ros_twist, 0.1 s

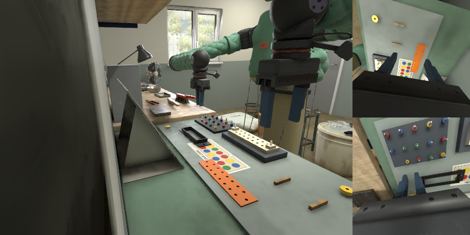R 728 15 987, -1 -1 -100, 17 99 -1, 18. L 919 513 1070, -1 -1 -100, 98 -20 0, 72. Base. Camera 1299 706 1193, -50 -81 -30, -84 54 -3

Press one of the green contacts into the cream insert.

right_twist: {linear: {x: -0.021, y: 0.214, z: -0.081}, angular: {x: 0.00, y: 0.00, z: -0.04}}
right_gripper: {position: 0.018}
left_twist: {linear: {x: 0.000, y: 0.000, z: 0.000}, angular: {x: 0.00, y: 0.00, z: 0.00}}
left_gripper: {position: 0.072}
cmd_vel: {linear: {x: 0.000, y: 0.000}, angular: {z: 0.00}}
